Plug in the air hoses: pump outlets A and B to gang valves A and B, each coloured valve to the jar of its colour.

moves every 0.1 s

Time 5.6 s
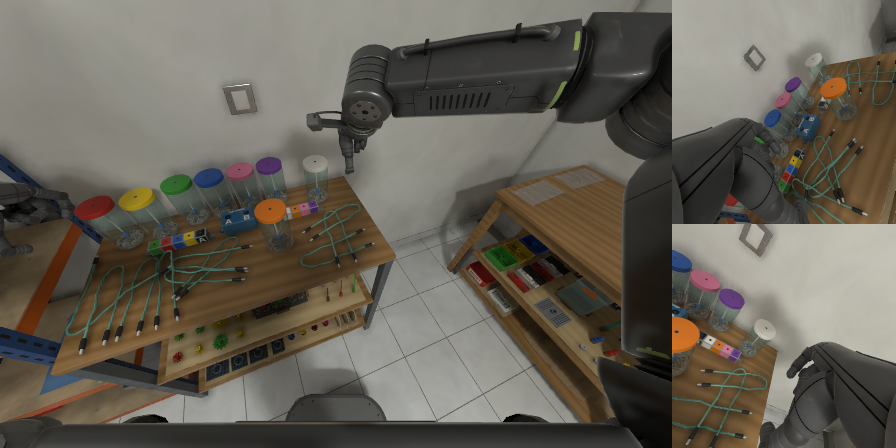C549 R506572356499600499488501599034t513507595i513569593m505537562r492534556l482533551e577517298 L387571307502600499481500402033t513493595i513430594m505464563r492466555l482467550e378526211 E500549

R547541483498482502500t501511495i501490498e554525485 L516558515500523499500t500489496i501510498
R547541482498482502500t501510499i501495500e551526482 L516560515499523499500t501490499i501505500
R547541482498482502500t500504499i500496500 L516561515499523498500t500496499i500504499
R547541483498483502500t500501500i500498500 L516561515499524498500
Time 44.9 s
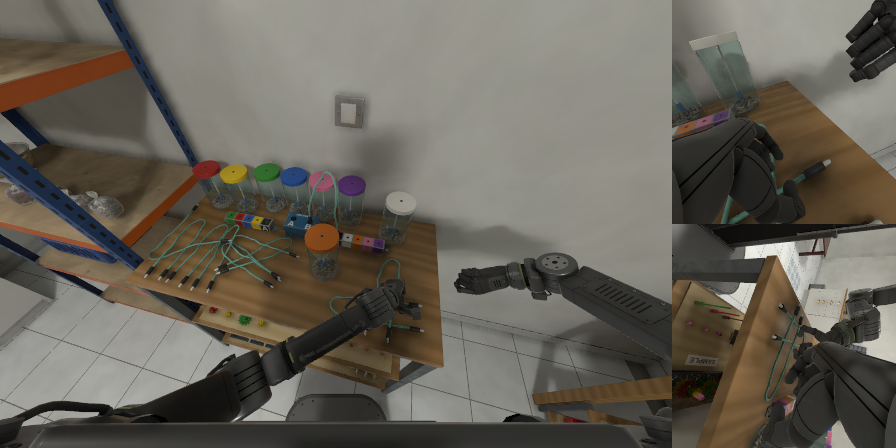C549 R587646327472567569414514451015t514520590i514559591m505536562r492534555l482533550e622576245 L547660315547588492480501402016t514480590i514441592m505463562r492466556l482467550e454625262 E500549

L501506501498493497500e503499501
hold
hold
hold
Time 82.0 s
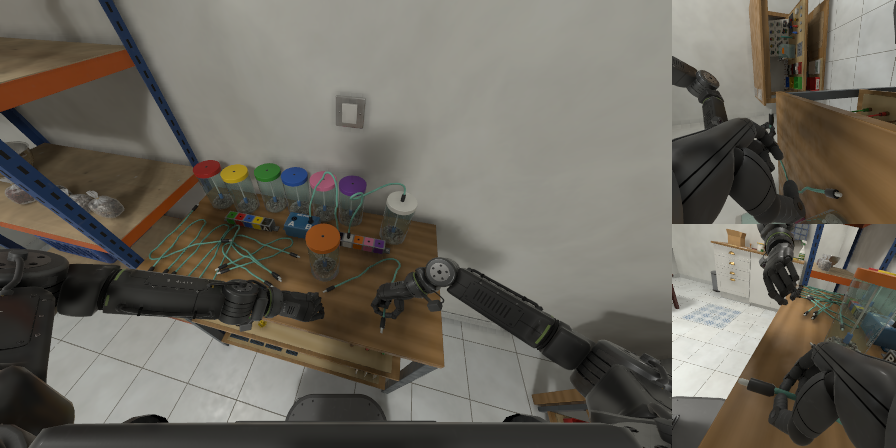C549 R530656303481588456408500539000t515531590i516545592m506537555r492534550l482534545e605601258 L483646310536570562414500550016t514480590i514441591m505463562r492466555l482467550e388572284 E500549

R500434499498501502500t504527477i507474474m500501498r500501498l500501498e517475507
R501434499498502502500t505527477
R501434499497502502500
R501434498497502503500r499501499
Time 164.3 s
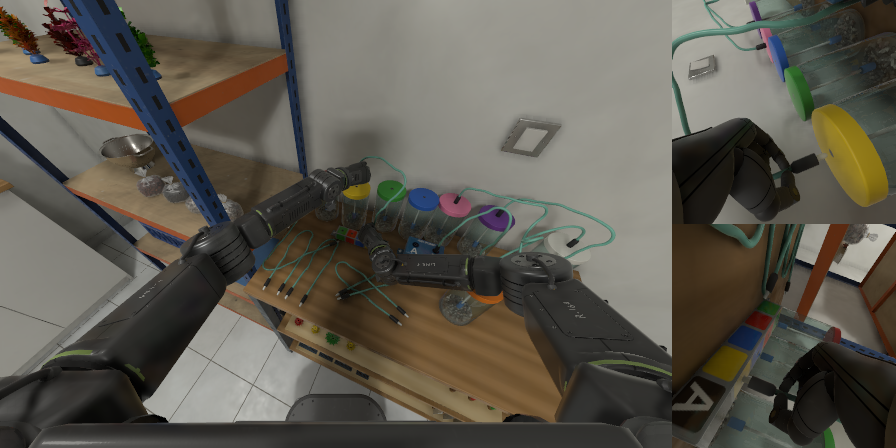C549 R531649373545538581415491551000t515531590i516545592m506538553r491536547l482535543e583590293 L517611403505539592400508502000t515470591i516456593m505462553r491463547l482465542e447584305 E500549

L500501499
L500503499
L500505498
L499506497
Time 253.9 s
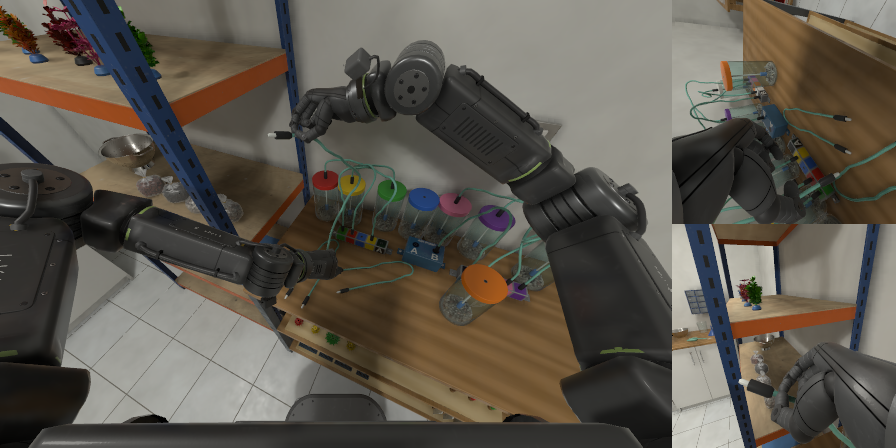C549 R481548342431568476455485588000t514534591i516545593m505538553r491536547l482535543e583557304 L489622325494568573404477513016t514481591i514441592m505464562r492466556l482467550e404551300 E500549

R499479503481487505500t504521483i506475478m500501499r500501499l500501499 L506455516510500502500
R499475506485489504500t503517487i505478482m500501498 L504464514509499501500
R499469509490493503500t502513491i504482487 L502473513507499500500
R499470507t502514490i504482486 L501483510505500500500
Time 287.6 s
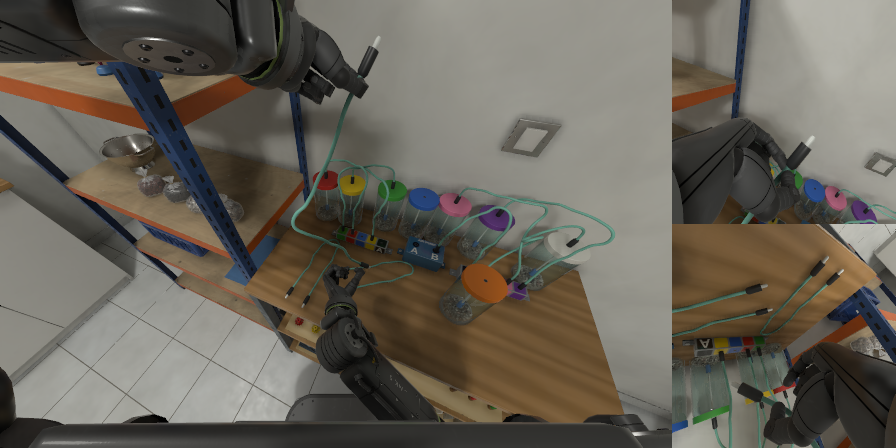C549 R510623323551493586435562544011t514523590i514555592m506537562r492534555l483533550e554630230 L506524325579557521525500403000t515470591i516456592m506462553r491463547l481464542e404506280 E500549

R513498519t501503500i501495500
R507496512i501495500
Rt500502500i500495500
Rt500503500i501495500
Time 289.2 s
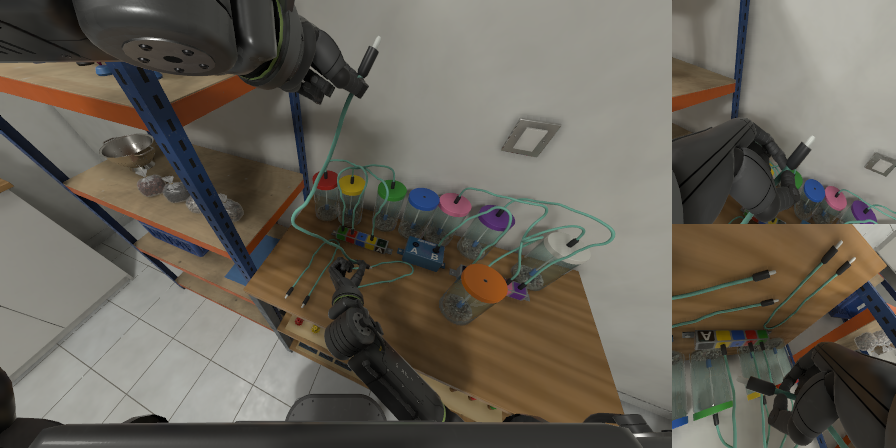C549 R512622327551492586435561544000t515530590i516544592m506537558r492534552l482533546e557630233 L506524325579558521525500403000t515470591i516456592m506462553r491463547l481464542e404505280 E500549

Rt503523484m500500497r500500498l500500498
R502499498r500500498 L499500499500502501500e498499497
R506498498m500500498r500500498l500501498 L497502499500506504500
R510495498500499501500m500500498r500500498 L495506499500511507500
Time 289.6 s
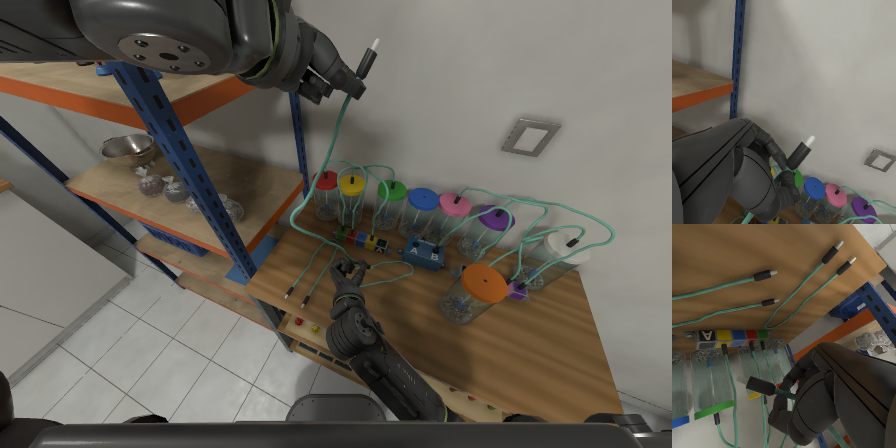C549 R513622327551492586434561544000t515530590i516544592m506537555r492534549l482534544e557629233 L505525325578560518522501402000t515470591i516456592m506462553r491463547l481464542e403505279 E500549

R513492499500499502500r500501498 L495511497500516509500
R515490501500499504500m500501498l500501499 L496516495499519510500
R516488503500499505500 L497519494499520511500
R516486504500499506500r499501499 L498521492500521510500
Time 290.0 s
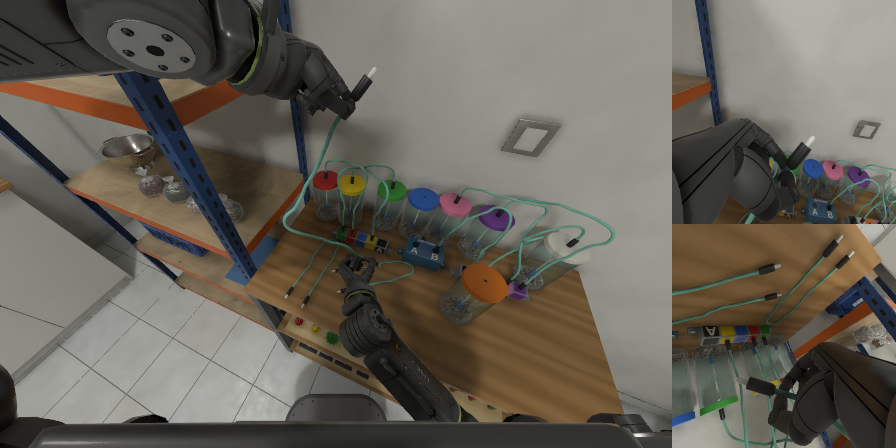C549 R518618328550495587431558543000t515530590i516544592m506538553r492535548l482535543e562629233 L503531323573569501500501400000t515470591i516456592m506462553r491463547l481464542e399510280 E500549

R516486505500499506500 L499523491501522509500
R516485506501499506500 L500526490501522509500
R516484507501499506500r500501500 L500528490501522509500
R516484507500499506500 L501530490502523508500e497518510
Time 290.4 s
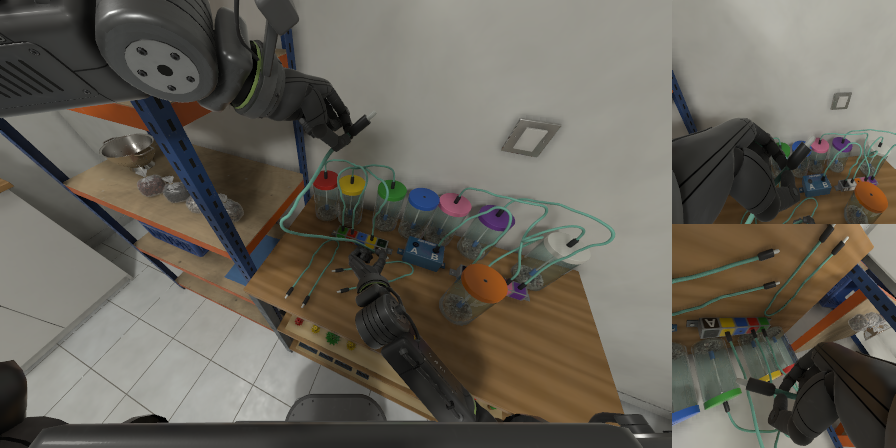C549 R523613330549498587426553542000t515530590i516544592m506538553r491536547l482535543e566628235 L503540320563576484474501403000t515470591i516456592m506462553r491463547l481464542e397517284 E500549

R517484508500498506500 L502531489502523507500
R517484508500498507500 L502532489503523506500
R517483509500499507500 L502533489503523505500
R517483510500499507500 L503534489503523505500
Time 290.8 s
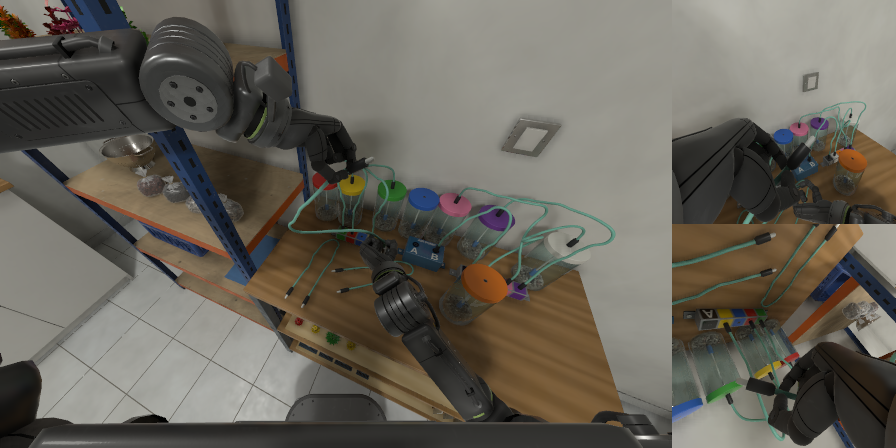C549 R529608333547502588422547541000t515530590i516544592m506538553r492536547l482535543e571627238 L503552316551581471449502414000t515470591i516456592m506462553r491463547l481464542e396524287 E500549

R517484511500499506500 L503535489504523504500
R517484511500498506500 L503536490504523503500
R518484511500498507500 L504536490504524502500
R517484512500499507500 L504537490505524501500e506528514
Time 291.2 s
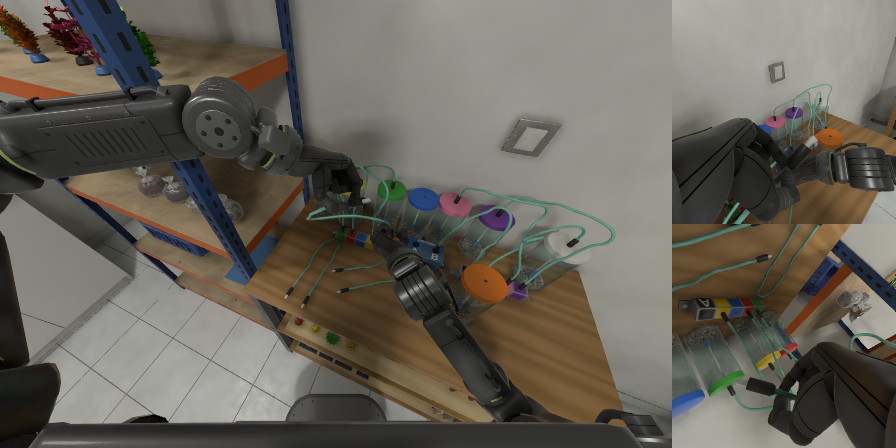C549 R535603337545506589417541539000t515530590i516544592m506538553r492536547l482535543e577625243 L503564313539584462427503432000t515470591i516456592m506462553r491463547l481464542e397533292 E500549

R518483513500499507500 L504538491505523500500e506529513
R517484513499499507500 L504538492506523499500e506530512
R517484514499499508500 L504539492507522498500t502485491i503515489
R517485515499499508500 L504540493507522498500t502483490i504517487
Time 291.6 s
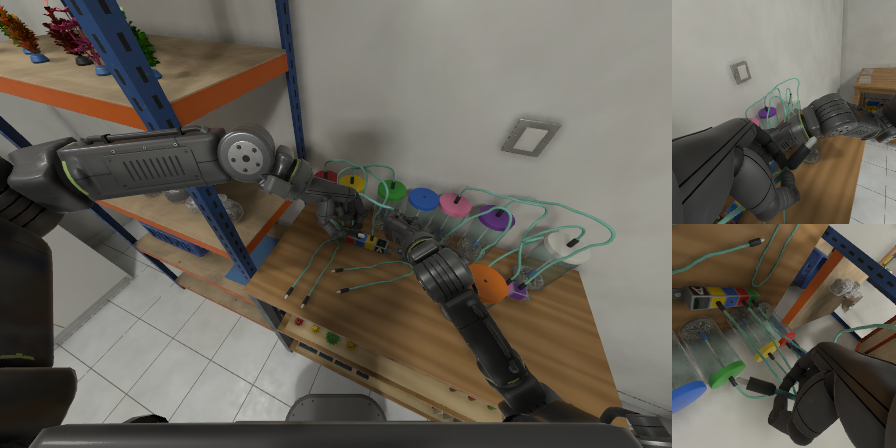C549 R541598342543511589414534538000t515530590i516544592m506538553r492536547l482535543e581622247 L504578310529586459411508454000t515470591i516456592m506462553r491463547l481464542e399543296 E500549

R518485515500499508500 L504540495508522497500t502480488i504518485
R518485516500499507500 L504540496509522496500t503478486i505520483
R518485517500499507500 L504541497510521494500t503477484i505522481
R518486517500499508500 L504541498511520493500t504476483i506522480e510536504
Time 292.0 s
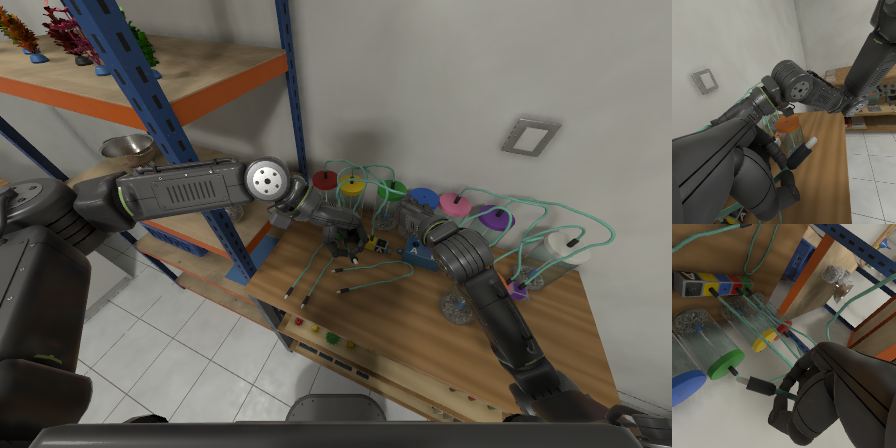C549 R546594348541515590411527537000t515530590i516544592m506538553r492536547l482535543e586618252 L505590309524589460404515477000t515470590i516456592m506462553r491463547l481464542e402556299 E500549

R518487518499499508500 L505540499512519492500e508532502
R517487518499499508500 L504540502513517492500
R517488518499499508500 L504539504514516491500
R516489519500500508500 L504538506515515490500
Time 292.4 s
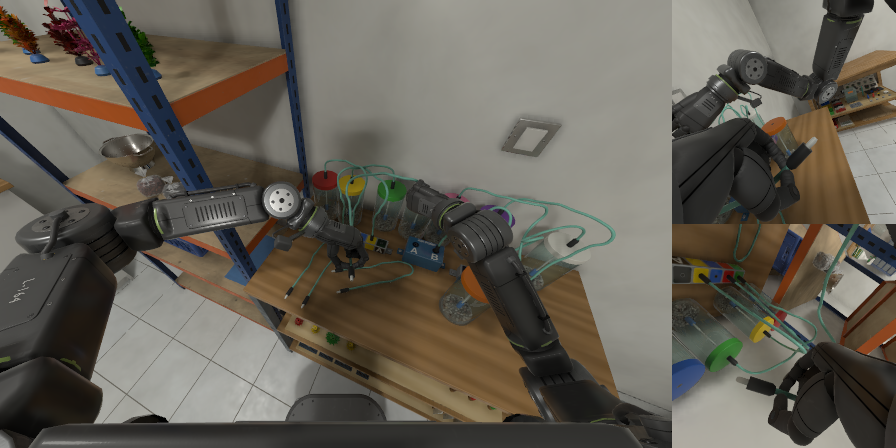C549 R553589355538520590408518535000t515530590i516544592m506538553r492536547l482535543e590615256 L507606311526592470404528503000t515470590i516456592m506462553r491463547l481464542e405567299 E500549

R515490519500500508500 L504536507517513490500
R514491518499501507500 L504534509519511489500
R514492518499501507500 L504532511520509490500
R513493517499501507500 L504529513520507490500
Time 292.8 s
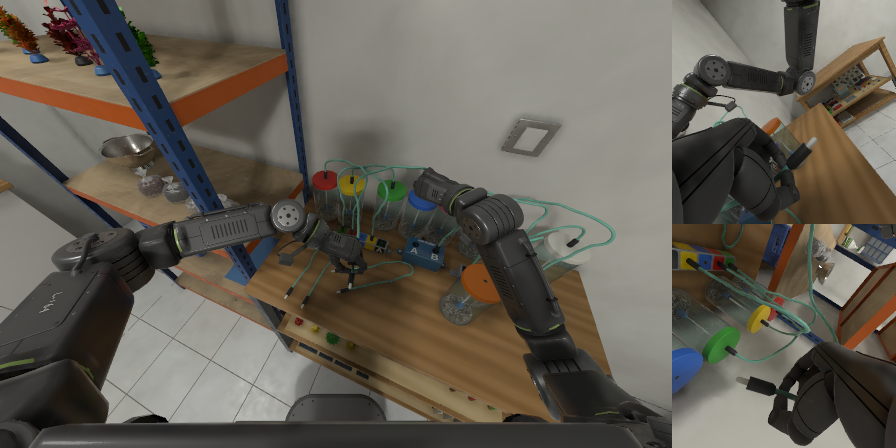C549 R558587362537525589407510536000t515530590i516544592m506538553r492536547l482535543e592612260 L509618315534593486410537523000t515470590i516456592m506462553r491463547l481464542e407578297 E500549

R512494517500501506500 L504527514521506490500
R511495516499501506500 L504525516522504491500t503480488i505519485m500500499e504520493
R510495516500501506500 L504523516522503492500t502483490i504517488e503517493
R509496515500501505500 L503520517523501492500t501485492i503515490e502516492
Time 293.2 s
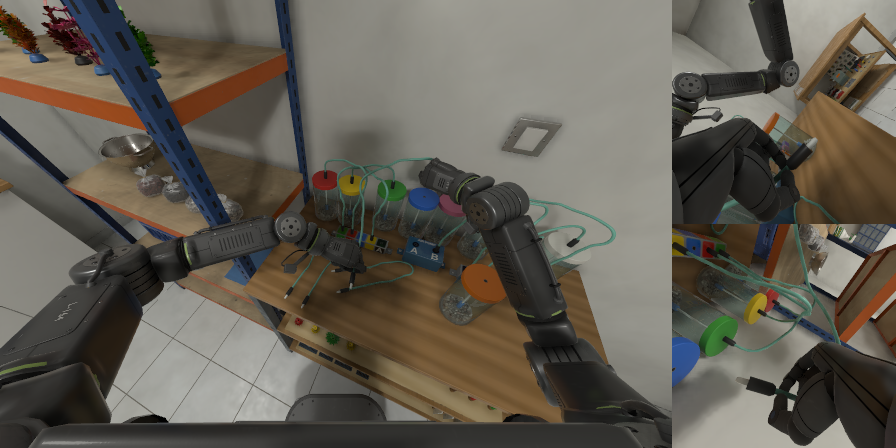C549 R561585367536528589407504537000t515530590i516544592m506538553r492536547l482535543e592610264 L511626320543590504415539536000t515470590i516456592m506462552r491463547l481464542e409586295 E500549

R508497514500501505500 L503518518523500493500t501488494i503513492
R508497513499502505500 L503516518523499493500
R507497513499502504500 L504515519523499494500t501486492i503514490m500500501
R507498512499502504500 L504514519523498495500t501487493i503513491
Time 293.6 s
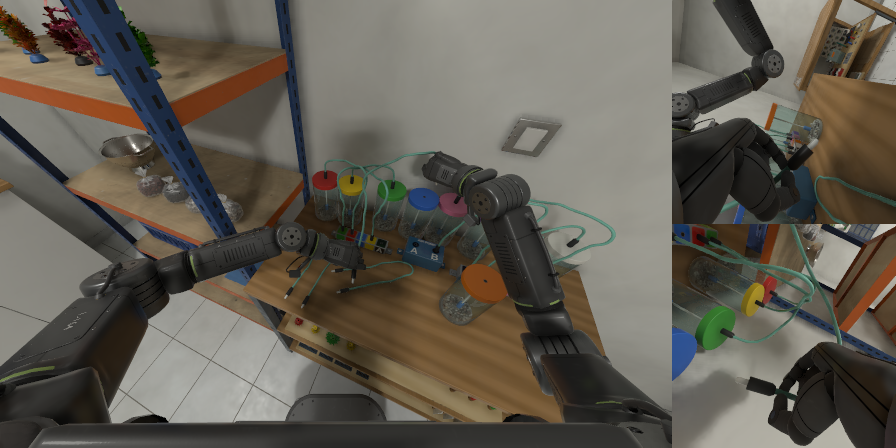C549 R564585372536530588408499538000t515530590i516544592m506538553r492536547l482535543e592608267 L513631328551582527418535546000t515471591i516456593m506462552r491463547l481464542e409592291 E500549

R506499512500502504500e493499510 L504513520523497496500
R506499511500502504500e493500509 L504511520524496497500
R505499511500502504500 L504510521524495498500t501485491i503515489
R505500510500502503500 L505508521524495499500t502482489i504517487
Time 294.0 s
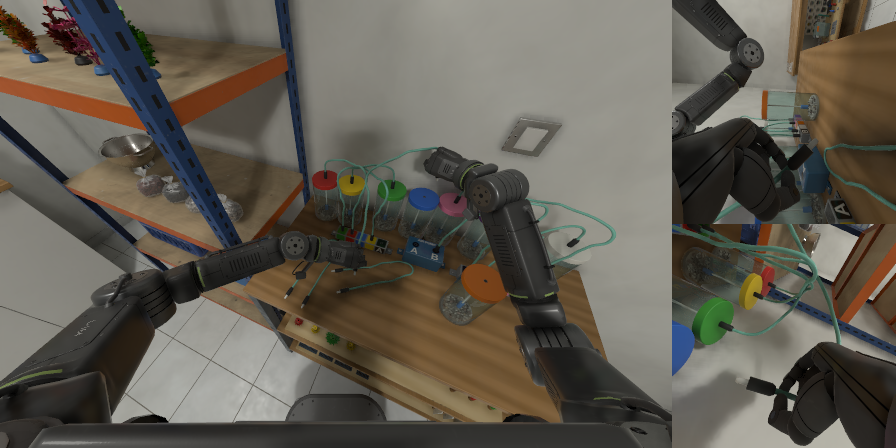C549 R567585377537533587409495540000t515530590i516544592m506538553r491536547l482535543e590608270 L514635336552569550418525551000t515470591i516456592m506462553r491463547l481464542e411597289 E500549

R504500510500502503500 L505507522523494499500t502480488i504518485
R504501510500502503500 L505506522523494500500t503478486i505520483e510509498
R504501510500502503500 L505506522523493500500t503477484i505522481e511508499
R504501509500502503500 L505505522523493501500t504476483i506522480e512507500
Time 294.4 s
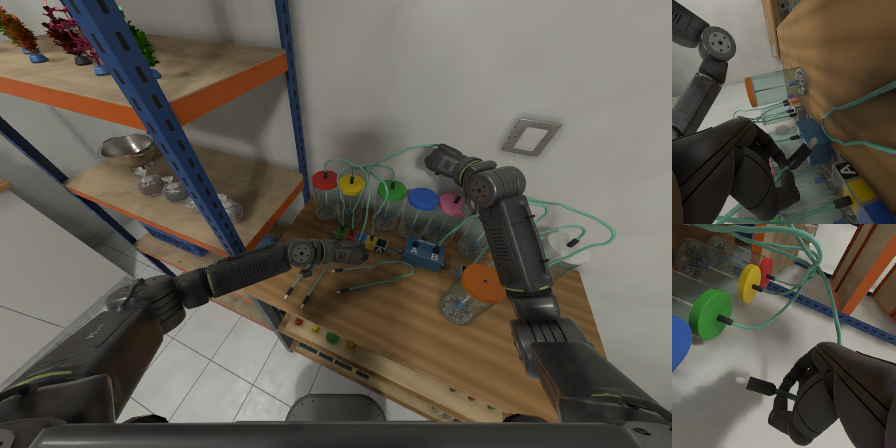C549 R568585381538534586410492543000t515530590i516544592m506538553r492536547l482535543e589607272 L516637345549552570414512550000t515470590i516456592m506462553r491463547l481464542e414600288 E500549

R503502508500503503500 L505504522523493502500e514507501
R503502508500503503500 L505503523523492503500e517511498
R503503508500503503500 L506503523522491503500e521519492
R503503507500502503500 L506503524522491504500e526526485
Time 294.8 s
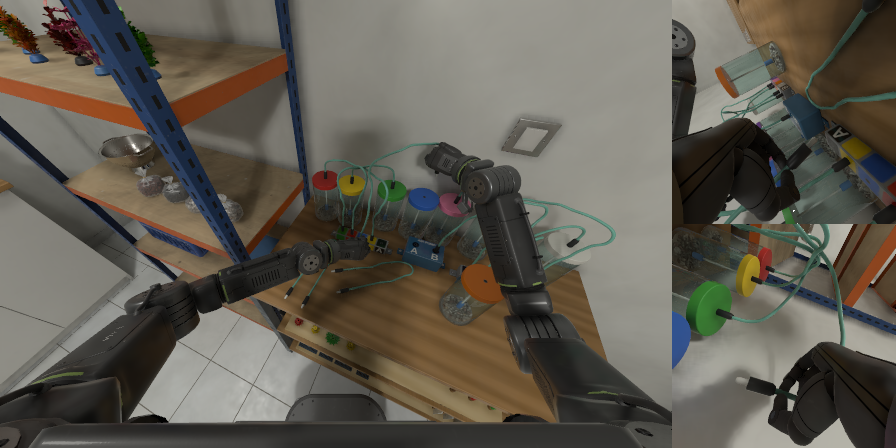C549 R570587384539536585412489545000t515530590i516544592m506538553r492536547l482535543e587608274 L518639354540532586410497544000t515470590i516456592m506462553r491463547l481464542e420604287 E500549

R502504507500502503500 L506502524522491504500e531529482
R502507507500503503500 L506502527521490505500e535524486
R502512509500503503500 L506501533521489506500
R503520509500503503500 L507501537516491505500
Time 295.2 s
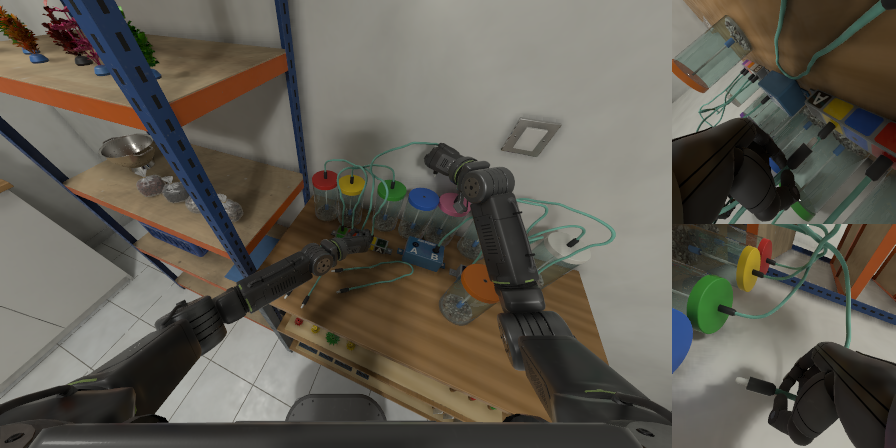C549 R571590388541537583414485549000t515530590i516544592m506538553r492536547l482535543e585608275 L520638366528508596406480529000t515470590i516456592m506462553r491463547l481464542e431612283 E500549

R502529509500503503500 L508501538510494504500
R501527506 L506500530505497502500
R500517502 L502499518
hold
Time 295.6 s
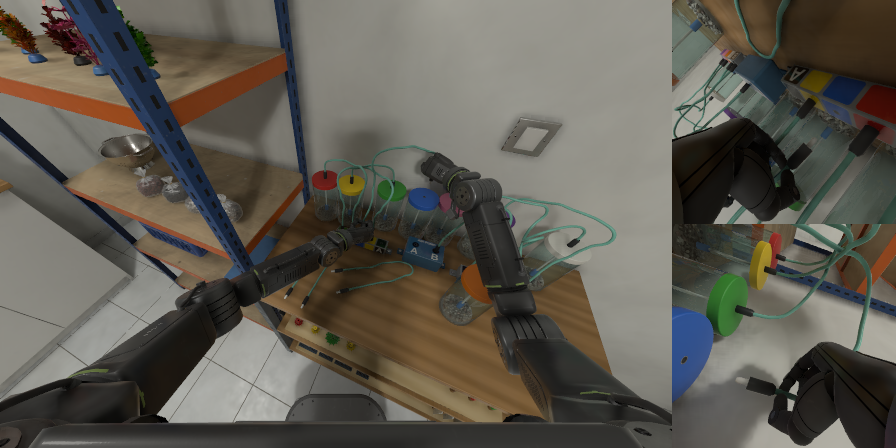C549 R572598390541538583415483550000t515530590i516544592m506538553r492536547l482535543e582610274 L522639375525502597406476524000t515470590i516456592m506462553r491463547l481464542e438607289 E500549

Lt503480487i505519484m500500499
Lt502484491i504516489r500500499
Lt501488494i503513492
hold
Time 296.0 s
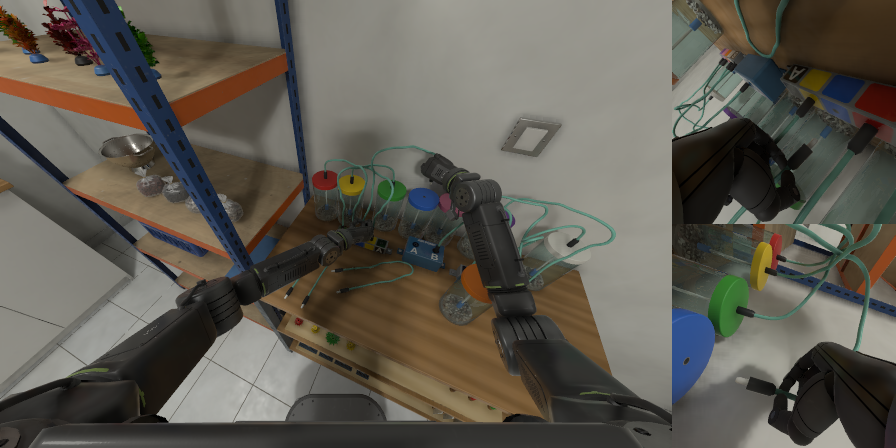C549 R572598390542538583415483550000t515530590i516544592m506538553r492536547l482535543e582610274 L522639375524502597406476524000t515470591i516456592m506462552r491463546l481464542e439606290 E500549

hold
R498498499 L498499498
Lt501487493m500500501r500500501
hold
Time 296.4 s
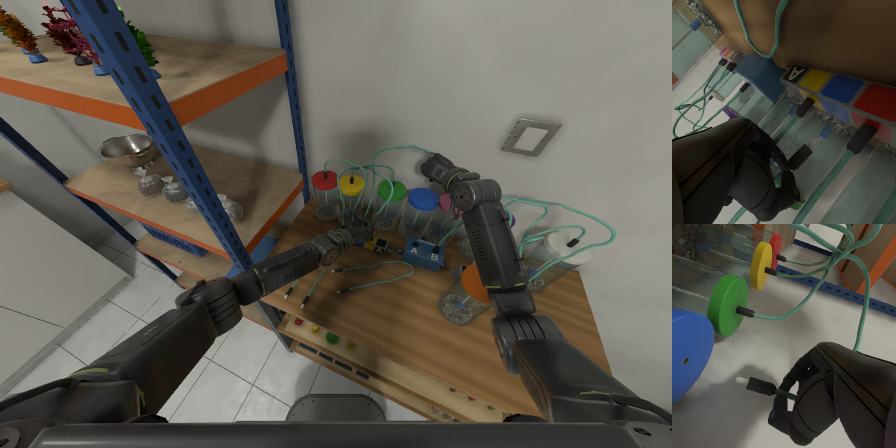C549 R572598390542538583415483550000t515530590i516544592m506538553r492536547l482535543e582610274 L522639375524502597406476524000t515470591i516456593m506462552r491463547l481464542e438606290 E500549

hold
hold
R499508499 L500500501
R499515499 L500501503
R499515499
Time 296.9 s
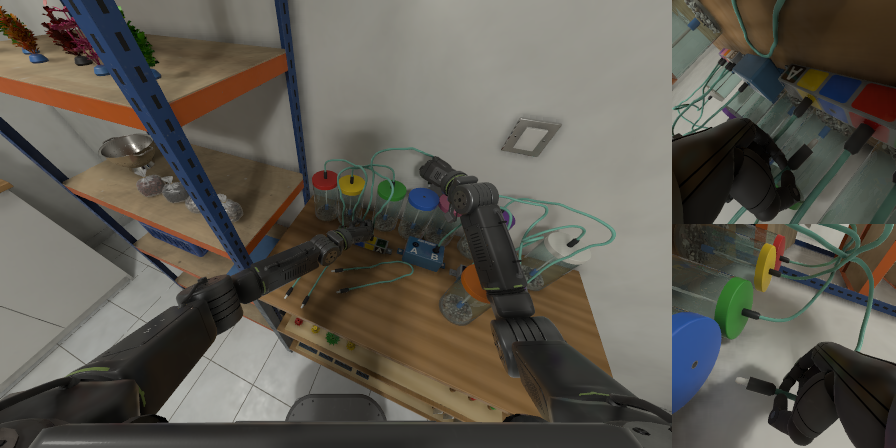C549 R572601390542538583415483550000t515530590i516544592m506538553r492536547l482535543e582611273 L522639376524502597406476524000t515470591i516456593m506462553r491463547l481464542e439605291 E500549

L500499501
hold
hold
hold
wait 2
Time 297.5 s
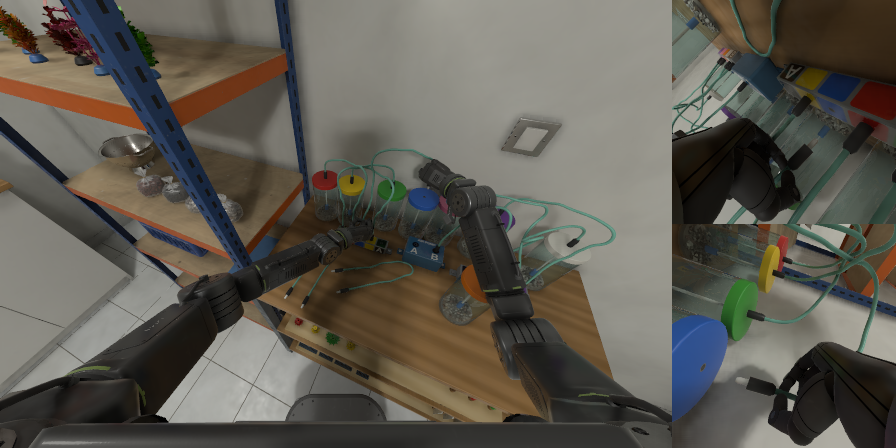C549 R572603390542538583415483550000t515530590i516544592m506538553r492536547l482535543e582611273 L522639377524502597406476524000t515470591i516456593m506462553r491463547l481464542e439605292 E500549

Re511492502
Re525483502
R499499499e534475502
Re536471503
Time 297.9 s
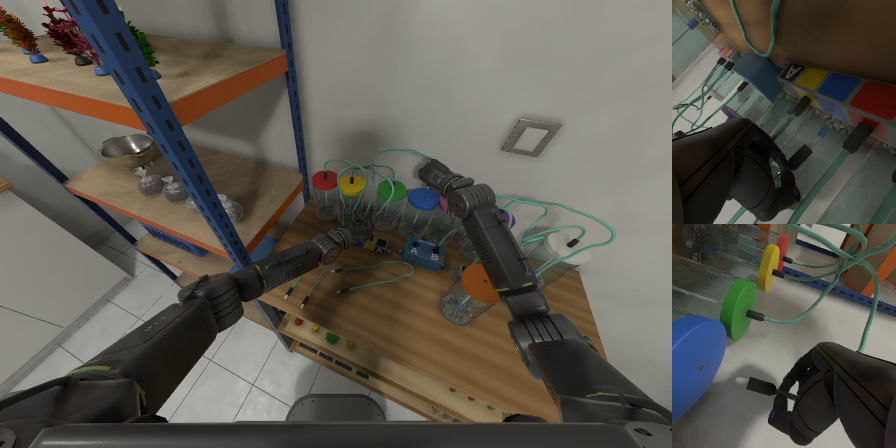C549 R571603390542538582415484551000t515530590i516544592m506538553r492536547l482535543e588607272 L522639377524502597406476524000t515470591i516456593m506462553r491463547l481464542e439605292 E500549

Re533470504
Re526473504
hold
hold
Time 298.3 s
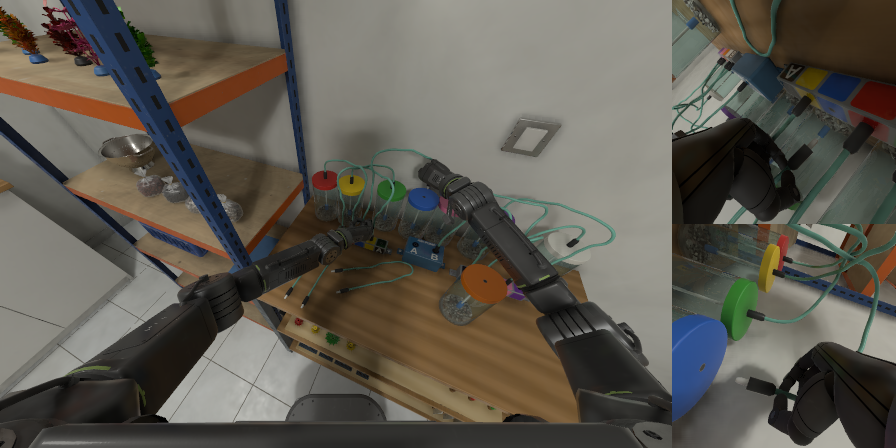C549 R571603390542538582415483551000t515530590i516544592m506538553r492536547l482535543e598599273 L522639377524502597406476524000t515470591i516456593m506462553r491463547l481464542e439605292 E500549

hold
hold
R499502498501500501500 L500501498499500499500
R500505497503500502500 L500505498497500498500
